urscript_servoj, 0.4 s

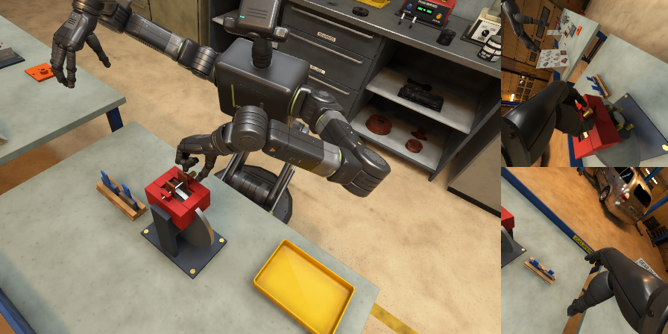R joints 148 59 -89 98 -84 98 -140, 475 -300 393, 0 0 -100, 100 0 0, 96, tips 15 -12 123, 21 106 124, 4 106 125, -13 107 122, -28 104 102. L joints 115 39 -75 98 113 -67 -41, 516 48 268, 33 -11 -94, 14 99 -7, 16, tips 15 -25 125, 15 -68 125, 6 -44 75, -10 -40 67, -22 -39 60. Torso joints 149. Base. Camera 882 351 828, -62 -25 -74, -48 87 10
servoj([2.5887, 1.0236, -1.5492, 1.7170, -1.4679, 1.7102, -2.4394]) # right
rq_move(0) # right
set_thumb([0.015, -0.012, 0.123]) # right
set_index([0.021, 0.106, 0.124]) # right
set_middle([0.004, 0.106, 0.125]) # right
set_ring([-0.013, 0.107, 0.122]) # right
set_little([-0.028, 0.104, 0.102]) # right
servoj([2.0062, 0.6758, -1.3057, 1.7066, 1.9707, -1.1687, -0.7238]) # left
rq_move(212) # left
set_thumb([0.015, -0.025, 0.125]) # left
set_index([0.015, -0.068, 0.125]) # left
set_middle([0.006, -0.044, 0.075]) # left
set_ring([-0.010, -0.040, 0.067]) # left
set_little([-0.022, -0.039, 0.060]) # left
set_torso([0.149])
set_base([0.000, 0.000, 0.0000])

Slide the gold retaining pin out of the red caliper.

servoj([2.5878, 1.0227, -1.5496, 1.7152, -1.4683, 1.7096, -2.4403]) # right
servoj([1.9971, 0.6760, -1.3078, 1.7101, 1.9632, -1.1612, -0.7257]) # left
rq_move(214) # left
set_thumb([0.015, -0.027, 0.125]) # left
set_index([0.015, -0.067, 0.125]) # left
set_ring([-0.010, -0.041, 0.066]) # left
set_little([-0.022, -0.039, 0.059]) # left
set_base([0.000, 0.000, 0.0001])
